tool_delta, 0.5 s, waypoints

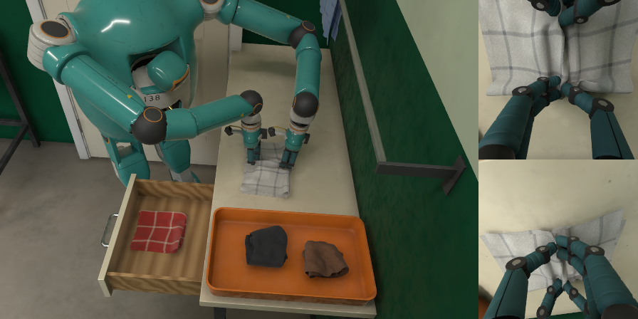R 87 953 910, 11 99 3, 15 -5 99, 0, tips 0 -10 145, 12 4 146, -12 5 147. L 190 952 895, -12 99 -3, 16 5 99, 0, tips 0 13 145, 12 -4 147, -12 -1 144. Base. Camera 1760, 3 72 69, 100 -4 0

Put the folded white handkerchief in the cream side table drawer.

R489495353500501495500t500521488i500484491m500483492 L521489355501500494500t500479490i500518491m500511494 B500500500
